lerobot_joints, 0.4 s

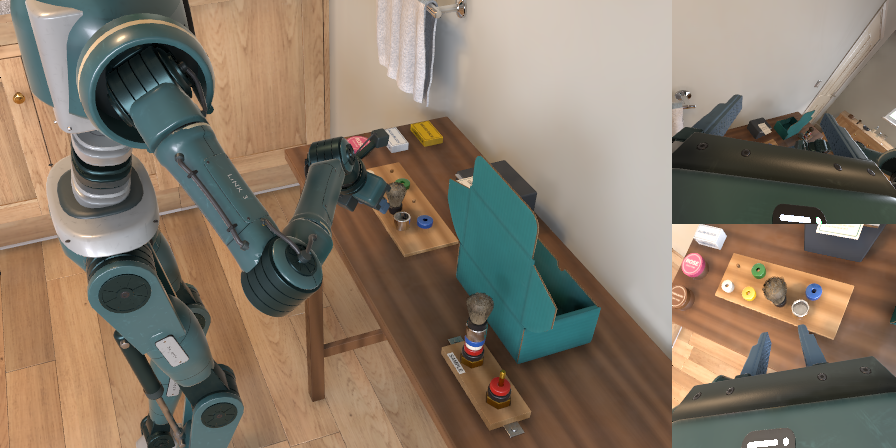R joints 26 55 -56 124 -148 57 34, 420 -156 87, 51 33 -79, 52 -86 -2, 39. L joints 0 75 33 136 -70 38 9, 388 209 520, 65 -76 -7, -73 -64 23, 110. Torso joints 481. Base. Camera -71 -1198 962, 29 72 -63, 93 -38 -1
{"right_j1.pos": 26.1, "right_j2.pos": 54.6, "right_j3.pos": -56.1, "right_j4.pos": 124.0, "right_j5.pos": -148.2, "right_j6.pos": 56.6, "right_j7.pos": 33.9, "right_grip.pos": 36, "left_j1.pos": -0.3, "left_j2.pos": 74.9, "left_j3.pos": 33.1, "left_j4.pos": 136.3, "left_j5.pos": -70.3, "left_j6.pos": 37.5, "left_j7.pos": 8.5, "left_grip.pos": 100, "t1.pos": 481.4, "forward.pos": 0.0, "left.pos": 0.0, "turn_left.pos": 0.0}

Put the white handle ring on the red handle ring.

{"right_j1.pos": 35.8, "right_j2.pos": 37.9, "right_j3.pos": -63.0, "right_j4.pos": 112.0, "right_j5.pos": -144.0, "right_j6.pos": 56.9, "right_j7.pos": 22.6, "right_grip.pos": 36, "left_j1.pos": -0.4, "left_j2.pos": 74.7, "left_j3.pos": 33.0, "left_j4.pos": 136.4, "left_j5.pos": -70.4, "left_j6.pos": 37.5, "left_j7.pos": 8.4, "left_grip.pos": 100, "t1.pos": 482.2, "forward.pos": -0.2, "left.pos": 0.1, "turn_left.pos": 0.0}
